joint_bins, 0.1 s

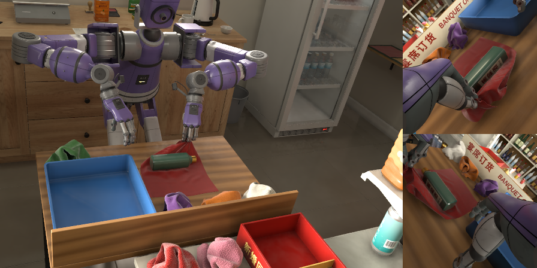R joints 145 72 -113 133 -111 55 -137, 460 -192 113, 0 1 -100, 91 42 1, 85, tips 15 -3 124, 21 96 125, 4 97 125, -13 98 122. L joints 129 42 -100 127 58 -70 72, 469 54 81, -6 2 -100, -94 34 6, 0, tips 14 -39 126, 22 -51 126, 4 -50 127, -12 -47 121. Torso joints 334. Base. Camera 1686 -533 927, -75 40 -52, 38 91 16

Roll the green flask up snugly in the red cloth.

128 128 128 128 128 128 128 225 128 128 128 128 128 128 128 128 128 128 128 128 129 127 129 121 134 129 121 0 128 128 128 128 128 128 128 128 128 128 128 128 128 128 128 128
